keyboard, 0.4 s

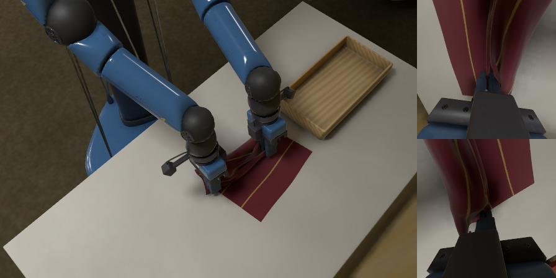R -6 903 381, 15 97 -21, 55 -26 -79, 2. L 138 904 484, 15 97 -20, -55 25 80, 7. Base. Camera 924, -2 87 50, 100 2 0

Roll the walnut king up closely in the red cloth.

R> x2
